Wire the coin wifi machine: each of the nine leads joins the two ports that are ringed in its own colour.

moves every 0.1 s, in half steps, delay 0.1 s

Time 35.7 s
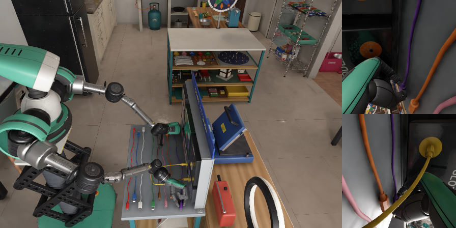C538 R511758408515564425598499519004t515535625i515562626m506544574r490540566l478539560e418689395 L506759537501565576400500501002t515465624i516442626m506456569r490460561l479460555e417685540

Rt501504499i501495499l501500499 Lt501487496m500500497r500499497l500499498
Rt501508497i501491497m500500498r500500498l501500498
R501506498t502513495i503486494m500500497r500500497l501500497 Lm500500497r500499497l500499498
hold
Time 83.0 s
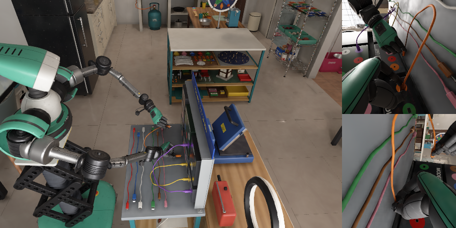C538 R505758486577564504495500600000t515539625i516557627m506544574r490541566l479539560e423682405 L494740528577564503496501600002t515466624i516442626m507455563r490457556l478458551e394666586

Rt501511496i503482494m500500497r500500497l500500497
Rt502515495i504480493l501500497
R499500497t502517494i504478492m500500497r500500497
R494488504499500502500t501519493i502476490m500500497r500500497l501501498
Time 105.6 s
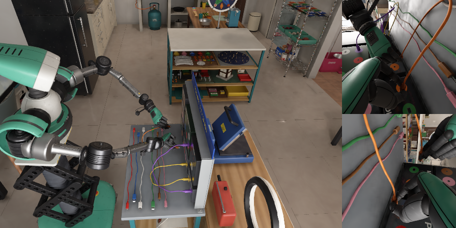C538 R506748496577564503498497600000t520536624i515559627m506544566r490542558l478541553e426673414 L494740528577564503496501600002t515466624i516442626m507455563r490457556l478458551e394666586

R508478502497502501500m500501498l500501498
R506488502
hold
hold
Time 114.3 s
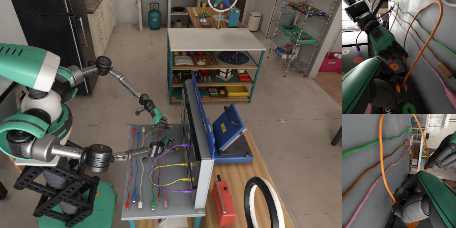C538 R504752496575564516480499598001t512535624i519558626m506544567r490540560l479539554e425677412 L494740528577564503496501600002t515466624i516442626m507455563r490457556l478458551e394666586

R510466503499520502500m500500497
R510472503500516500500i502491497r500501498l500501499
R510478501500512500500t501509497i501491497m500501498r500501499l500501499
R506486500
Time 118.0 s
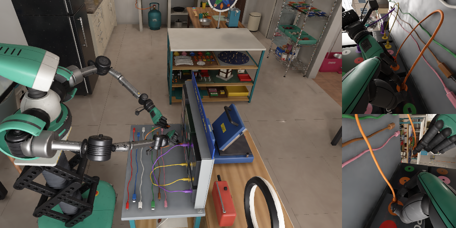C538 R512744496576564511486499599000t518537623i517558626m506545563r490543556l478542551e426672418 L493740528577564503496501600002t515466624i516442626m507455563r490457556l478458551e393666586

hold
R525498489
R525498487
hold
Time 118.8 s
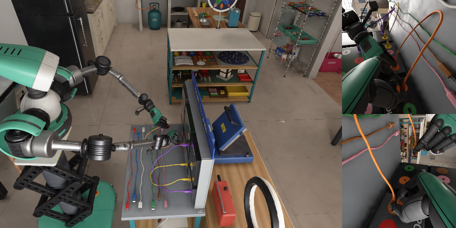C538 R513744496576564511486499599000t521537623i516558626m506545563r490543556l478542551e426672419 L493740528577564503496501600002t515466624i516442626m507455563r490457556l478458551e393666586

hold
hold
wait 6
R523500488
hold
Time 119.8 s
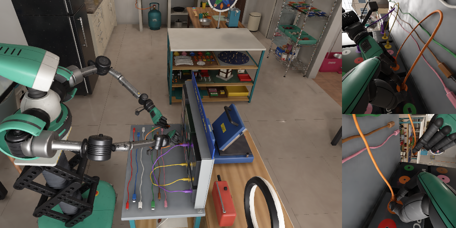C538 R513744496576564511486499599000t522538623i516558626m506545563r490543556l478542551e426672419 L493740528577564503496501600002t515466624i516442626m507455563r490457556l478458551e393666586

hold
hold
hold
R514502490
R508500494t497527487i507467483
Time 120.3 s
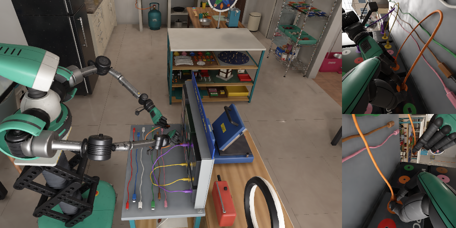C538 R513743496576564511487499599000t522538623i516558626m506545563r490543556l478542551e426672418 L493740528577564503496501600002t515466624i516442626m507455563r490457556l478458551e393666586

R501500498
R496500501
Ri506468483
hold
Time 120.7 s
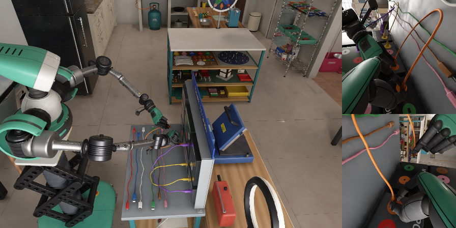C538 R512743496577564510488500599000t522538623i516558626m506545563r490543556l478542551e426671417 L494740528577564503496501600002t515466624i516442626m507455563r490457556l478458551e394666586

Rt497520492i505475489m500500499l500500499
Rt496512496i503483494
R496500499t495509497i502485495
R484500499t496508497i502488496
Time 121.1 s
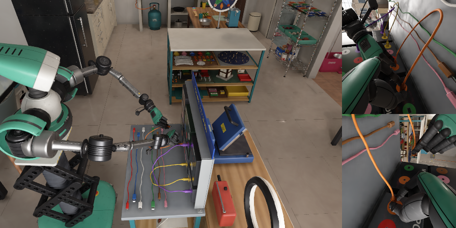C538 R512744496577563509488500599000t520536624i516558626m506545562r490543556l478542550e426671417 L494740528577564503496501600002t515466624i516442626m507455563r490457556l478458551e394666586

R470500501t497508497i502489496
R462512500501498503500t500508497
R467526498501498504500t498503500i501496499
R479542500499498504500t498504499i501495498
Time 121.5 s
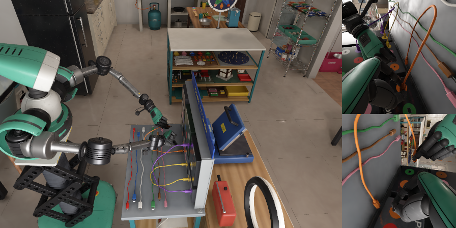C538 R506746496576565510487499599000t518540623i517552624m506545562r490543556l478542550e426672412 L494740528577564503496501600002t515466624i516442626m507455563r490457556l478458551e394666586

R494548500499498502500t497499502i499501502m500498512r500497511l501497509
R497546501t498501501i499500501
R500534500i500498501
R500518500t499503500m500501503
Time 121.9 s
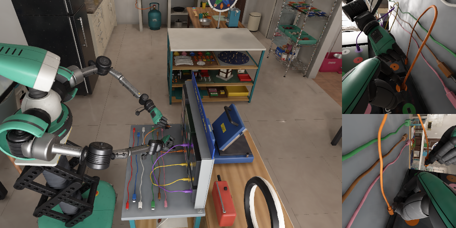C538 R505755496575565511486499599000t515540624i516553626m506543573r490540566l478539559e425679414 L494740528577564503496501600002t515466624i516442626m507455563r490457556l478458551e393666586

R498508499t500505498i501493498m500501500r500500499
Rt501511496i502487495m500500497r500500497l501501498
Rt502514495i503484494
Ri503486494m500500497r500500497l501501497
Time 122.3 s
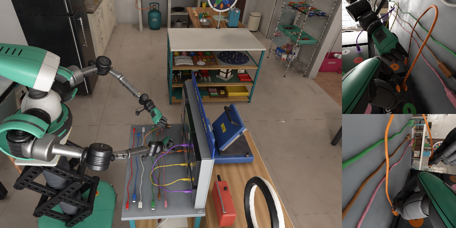C538 R505756496575565511487499599000t515541624i517550625m506543572r490540564l479540558e424681414 L494740528577564503496501600002t515466624i516442626m507455563r490457556l478458551e393666586

Rm500500497r500500497
Rm500500497r500500497l500500498
Ri498488495m500500497r500500497l500500498
Rm500500497r500501497l500500498
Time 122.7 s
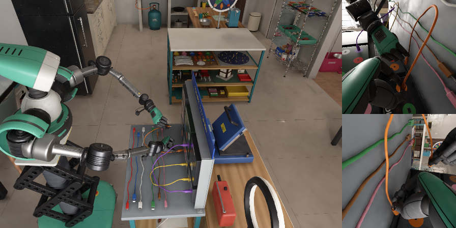C538 R505756496575565511487499599000t516541624i520550625m506543568r490540561l479540555e424681414 L494740528577564503496501600002t515466624i516442626m507455563r490457556l478458551e394666586

Rt501512496m500500497r500501497l500501498
Rm500500497r500501497l500501498
Rm500500497l500501498
Rm500501498r500501498l500501498
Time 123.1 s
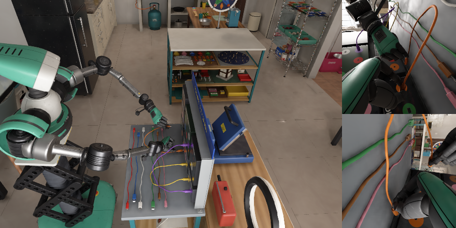C538 R505757496575565511487499599000t515541624i517551625m506544564r490541557l478541552e424681414 L494740528577564503496501600002t515466624i516442626m507455563r490457556l478458551e394666586

hold
R511488499t502509496i502490496m500501501r500501501l501500500
R524474497501496498500t501499499i500501499m500499506r500499502l501498503
R530468497t501490500i499512500m500499509r500499505l500499505
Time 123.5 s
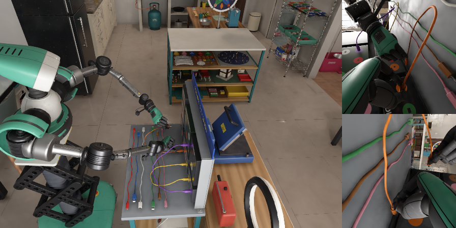C538 R507754496575565511485499599000t515540624i517551625m506544565r490542557l478541552e425679415 L494740528577564503496501600002t515466624i516442626m507455563r490457556l478458551e394666586

R528474497501496498500t500488500i498514500m500501507r500499508l501498507
R520484498t500490501m500500505
R509492499m500500502
Rr500500502l500500501
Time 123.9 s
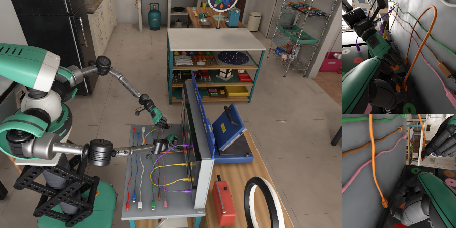C538 R511750496575564513484499599010t515529624i515564625m506544573r490541565l479539559e425678418 L494740528577564503496501600002t515466624i516442626m507455563r490457556l478458551e394666586

Rm500500501
hold
R499506497498500499500
R500516494
R500524494501498498500
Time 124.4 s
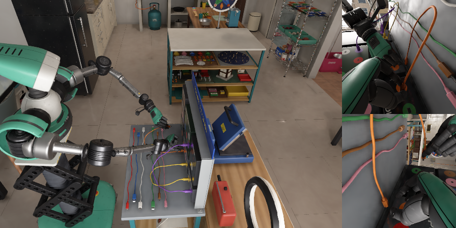C538 R511752495576564513484500599011t515528625i515565625m506544574r490540566l479539559e425679418 L494740528577564503496501600002t515466624i516442626m507455563r490457556l478458551e394666586

R501526496501498498500
R499526497
R498520499t500502500i500499500
R500514500t500506500i500496500
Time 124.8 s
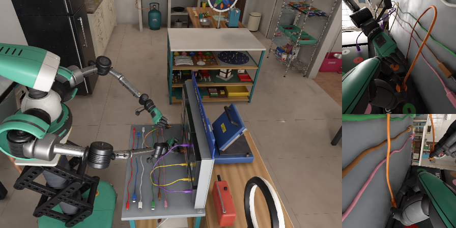C538 R512757494576564513483500599011t515529625i515565625m506544574r490540566l479539559e423684419 L494740528577564503496501600002t515466624i516442626m507455563r490457556l478458551e394666586

R499508502t500506500
Rt500506500i500495500
Rt501506500i501495500
Rt501506500i501494500
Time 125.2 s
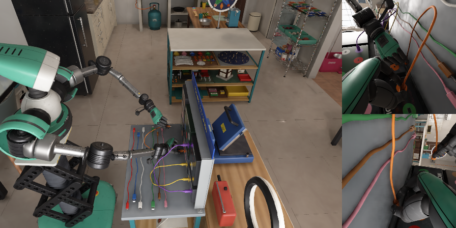C538 R512758495576563513483500599003t515535625i515561626m506544574r490540566l479539559e423685420 L494740528577564503496501600002t515466624i516442626m507455563r490457556l478458551e393666586

R501504498t501504499i501496499
R501504498t501508497i501491497m500500498r500500498l500500499
Rt501513495i502487495m500500497r500500497l501500497
Ri502486495m500500497
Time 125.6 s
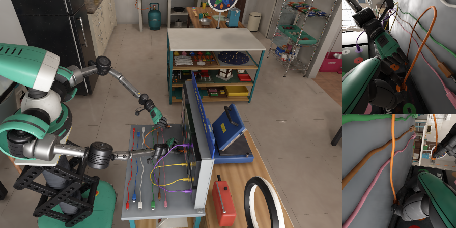C538 R512758495576563514483500598001t515536625i515560626m507544573r490540564l479539558e423685420 L494740528577564503496501600002t515466624i516442626m507455563r490457556l478458551e393666586

Rt501514495i502485495m500500497r500500497l501501497
Ri503484495m500500497r500500497
R494492498500502500500t502518493i503480492m500500497l500500498
R487478500500506500500i504480492m500500497r500500497l500500498
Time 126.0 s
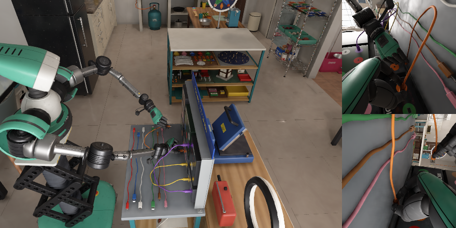C538 R511757495576563513483500599000t514537624i515560626m507544569r490540561l479540555e423684419 L494740528577564503496501600002t515466624i516442626m507455563r490457556l478458551e394666586

R482464505500508500500t502515495i503484494m500500497l500500498
R480460504498510499500t502510497i502490497m500500497r500501497l500501498
R482460505500510500500t501509497i500491497m500500497l500501498
R485464506500508500500t502510497m500500497r500501498
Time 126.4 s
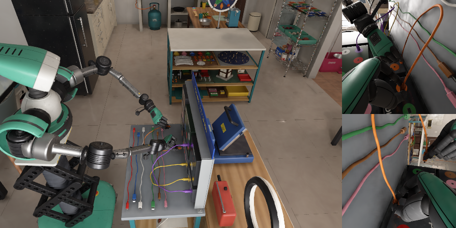C538 R507750495577563508490500599001t515536624i516560626m507544565r490541558l479541552e425676413 L494740528577564503496501600002t515466624i516442626m507455563r490457556l478458551e394666586

R494470504499506502500l500501499
R501476504499506502500m500501498r499501499l500501499
R501484503
hold
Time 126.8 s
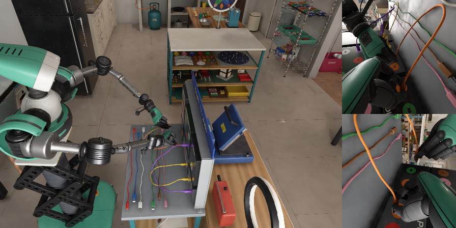C538 R507745496577564505494500600002t515536625i516560626m507545563r490542557l478542551e426670414 L494740528577564503496501600002t515466624i516442626m507455563r490457556l478458551e393666586

R501498498
hold
hold
R508498502
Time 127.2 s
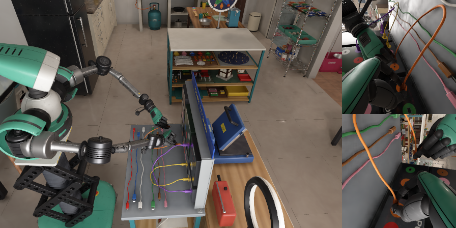C538 R507745496577564505494500600002t515536625i516560626m507545563r490542557l478542551e426670414 L494740528577564503496501600002t515466624i516442626m507455563r490457556l478458551e393666586

R513496504502502501500
R513498504
R510498503
R506498500
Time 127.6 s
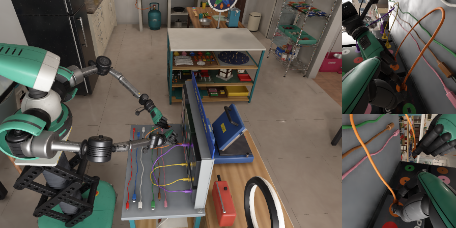C538 R509744497577564505495499600002t515536625i516560626m507545563r490542557l478542551e426670416 L494740528577564503496501600002t515466624i516442626m507455563r490457556l478458551e393666586

R507498498
R509500499
R511500499t501512496i502489496r500501499
Rt501514496i502487496
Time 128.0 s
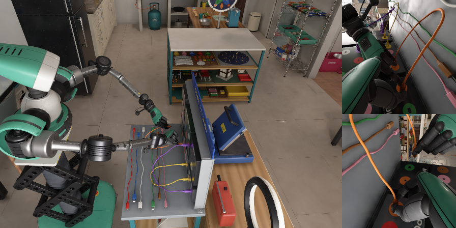C538 R510744497577564505494499600002t516536625i516559625m507545563r490542556l478542551e426671417 L493740528577564503496501600002t515466624i516442626m507455563r490457556l478458551e393666586

Rt500516495i502485495
Rt500517494i503483494
Rt500518493i504481493
Rt500519493i504480492
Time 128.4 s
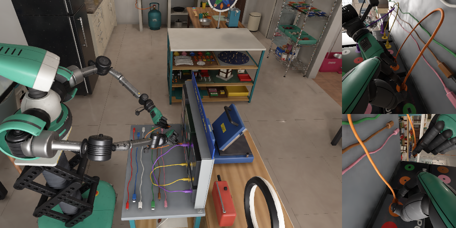C538 R510744497577564505494499600001t517537624i517560626m507545563r490543556l478542551e426671417 L494740528577564503496501600002t515466624i516442626m507455563r490457556l478458551e393666586

R508498496
R508498494
R510498495
R512500495
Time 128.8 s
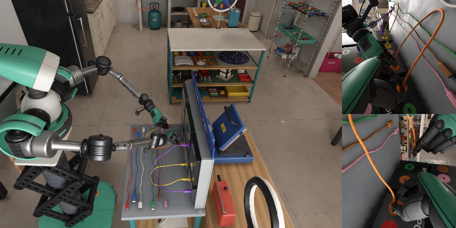C538 R511744496577564505494499600000t517537624i519560626m507545563r490543556l478542551e426670417 L493740528577564503496501600002t515466624i516442626m507455563r490457556l478458551e393666586

hold
R510500495
hold
hold
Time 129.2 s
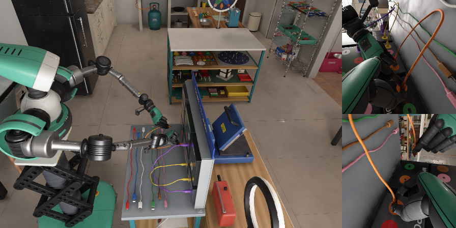C538 R511744496576564505494499600000t517537624i519560626m507545563r490543556l478542551e426670417 L493740528577564503496501600002t515466624i516442626m507455563r490457556l478458551e393666586

hold
R507502498500502494500
R507502498500502487500t500517494i500481493
R507502498499500483500
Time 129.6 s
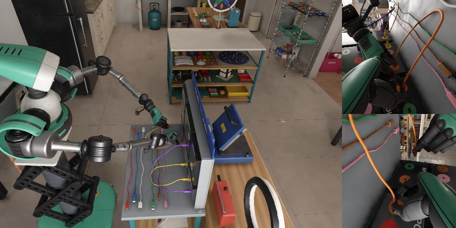C538 R511744496579561505495499600000t517537624i518560626m507545563r490543556l478542551e426673415 L493740528577564503496501600002t515466624i516442626m507455563r490457556l478458551e393666586

R508498496499500483500
R510498495500502487500t500516494i502482493
R510498495
hold
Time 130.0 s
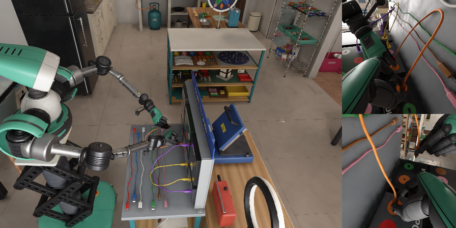C538 R511744496583555505494500600001t517537624i516559626m507545562r490543556l478542551e425678412 L493740528577564503496501600002t515466624i516442626m507455563r490457556l478458551e393666586

R509498497501500498500
hold
Ri503483494
hold
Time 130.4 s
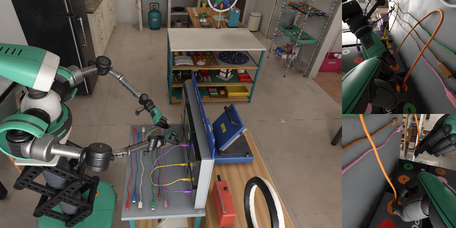C538 R511744497583555505494499600001t517537624i516559626m507545562r490543556l478542551e425679412 L494740528577564503496501600002t515466624i516442626m507455563r490457556l478458551e393666586

R508500496501502492500
R506502496501502485500
R506504496499500483500
R506500496499500483500
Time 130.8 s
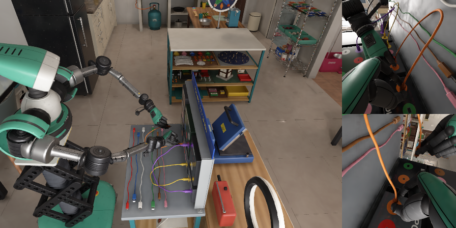C538 R511744497587549506494499600001t517537624i516560626m507545562r490543556l478542551e423685410 L494740528577564503496501600002t515466624i516442626m507455563r490457556l478458551e394666586

R506498494500502487500
R508498494t499515495
hold
hold
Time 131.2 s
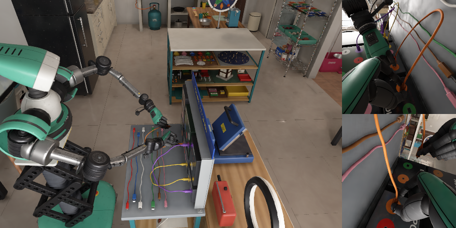C538 R511744496590544505494499600001t516537624i516559626m507545562r490543556l478542551e421689409 L494740528577564503496501600002t515466624i516442626m507455563r490457556l478458551e393666586

R508500496500500494500
R508500496500500487500
R506502496501500484500
R506502496501502485500
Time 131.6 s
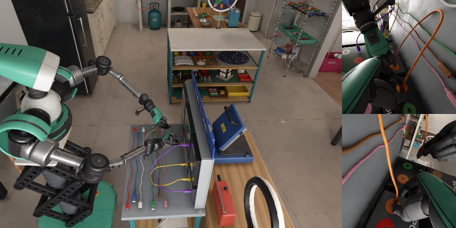C538 R511744496592538506494499600001t516537624i516559626m507545562r490543556l478542551e419694409 L494740528577564503496501600002t515466624i516442626m507455563r490457556l478458551e393666586

R508502496499502489500
R508498496
hold
hold
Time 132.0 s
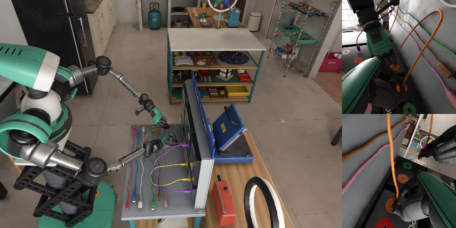C538 R511744496594534506494500600001t516536625i516559626m507545562r490543556l478542551e417698409 L494740528577564503496501600002t515466624i516442626m507455563r490457556l478458551e393666586

R508496496
R509496497t500525490i504475489m500500501
R512494495t502533484i507467482
R515494494t502534483i506466481
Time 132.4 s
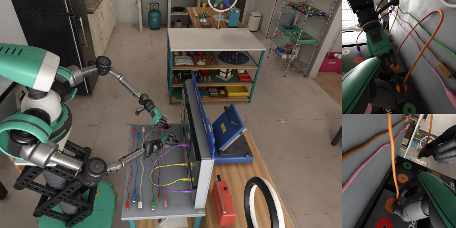C538 R511744496594534506494500600000t516537624i517559626m507545563r490543556l478542551e417698409 L494740528577564503496501600002t515466624i516442626m507455563r490457556l478458551e393666586

R517496493
R520496492m500500499
hold
hold
